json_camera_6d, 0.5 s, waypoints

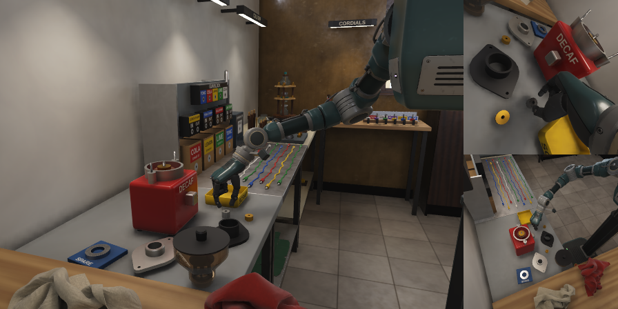R -19 151 1033, -1 97 25, -93 8 -35, 14, tips 15 27 124, 15 67 126, 7 45 62, -10 43 56, -22 42 50. Base. Camera 1167, -1 -97 -25
{"arm": {"position": [-0.019, 0.151, 1.033], "rotation": [0.355, 0.232, -0.906, -0.935, 0.082, -0.345], "gripper": 0.014, "thumb": [0.015, 0.027, 0.124], "index": [0.015, 0.067, 0.126], "middle": [0.007, 0.045, 0.062], "ring": [-0.010, 0.043, 0.056], "little": [-0.022, 0.042, 0.050]}, "base": [0.000, 0.000, 0.000]}

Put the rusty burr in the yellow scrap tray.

{"arm": {"position": [-0.054, 0.022, 0.994], "rotation": [0.200, 0.238, -0.950, -0.980, 0.042, -0.195], "gripper": 0.037, "thumb": [0.015, 0.011, 0.124], "index": [0.015, 0.082, 0.126], "middle": [0.006, 0.044, 0.073], "ring": [-0.010, 0.041, 0.065], "little": [-0.021, 0.038, 0.058]}, "base": [0.000, 0.000, 0.000]}
